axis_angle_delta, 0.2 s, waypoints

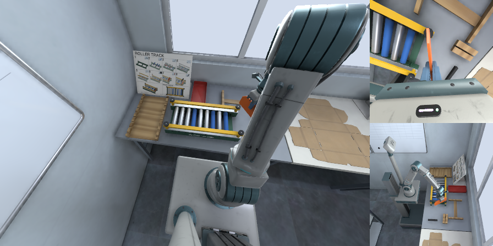R 482 -152 189, 1 -1 -100, 50 -87 1, 5. Base. Camera -9 159 732, 52 7 -85, 14 -99 0

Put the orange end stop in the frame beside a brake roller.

position: -1.6 4.2 0.1; rotation: 0.03 0.04 -1.00 15.5; gripper: 0.0
base: 0.0 0.0 0.0
